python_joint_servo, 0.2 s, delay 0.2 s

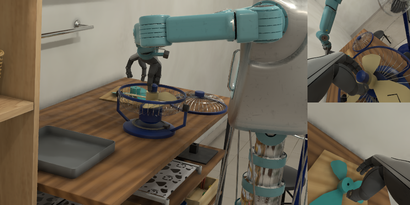R joints 75 43 -90 49 -118 39 -137, 644 -447 99, 0 0 -100, 94 -35 0, 60, tips 15 9 124, 21 84 126, 4 84 125. L joints 87 15 -99 85 97 -44 -26, 449 -60 171, 0 1 -100, 0 100 1, 40, tips 15 -19 124, 21 -74 126, 4 -74 125. Torso joints 340. Base. Camera -67 1688 642, 27 -92 -28, -95 -30 9
right.servo_j([1.304, 0.756, -1.563, 0.863, -2.067, 0.672, -2.394])
right.gripper.move(0.060)
right.move_thumb(0.015, 0.009, 0.124)
right.move_index(0.021, 0.084, 0.126)
right.move_middle(0.004, 0.084, 0.125)
left.servo_j([1.511, 0.261, -1.721, 1.484, 1.698, -0.774, -0.453])
left.gripper.move(0.040)
left.move_thumb(0.015, -0.019, 0.124)
left.move_index(0.021, -0.074, 0.126)
left.move_middle(0.004, -0.074, 0.125)
torso.move(0.340)
base.move(0.000, 0.000, 0.000)

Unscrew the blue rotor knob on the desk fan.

right.servo_j([1.304, 0.757, -1.563, 0.866, -2.067, 0.673, -2.394])
right.move_index(0.021, 0.085, 0.126)
left.servo_j([1.416, 0.009, -1.525, 0.965, 1.975, -1.357, -1.462])
